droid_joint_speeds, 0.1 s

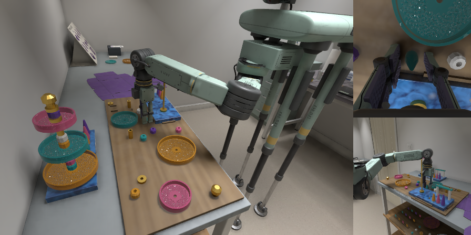R joints -48 100 81 107 77 96 109, 694 -54 33, 0 0 -100, 18 -98 0, 38. Torso joints 597. Base. Camera 836 596 450, -35 -77 -53, -93 37 7

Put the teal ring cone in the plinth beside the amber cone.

[0.00, 0.00, 0.00, 0.00, 0.00, 0.00, 0.00, 0.93, 0.000, 0.000, 0.000, 0.00]
